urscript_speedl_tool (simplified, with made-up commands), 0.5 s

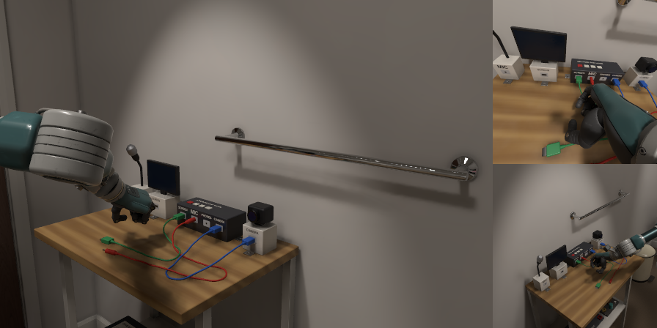R -296 384 1004, -23 88 41, 86 0 50, 14, tips 17 26 107, 17 68 107, 6 43 74, -10 40 66, -22 39 59. Base. Camera 441, 0 22 97, 100 -1 0

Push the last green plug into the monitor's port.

speedl(in_tool([-0.023, -0.087, 0.034, 0.24, 0.00, -0.46]), a=5)
rq_move(217)
set_thumb([0.000, 0.000, 0.000])
set_index([0.000, 0.000, 0.000])
set_middle([0.000, 0.000, 0.000])
set_ring([0.000, 0.000, 0.000])
set_little([0.000, 0.000, 0.000])
set_base([0.000, 0.000, 0.000])
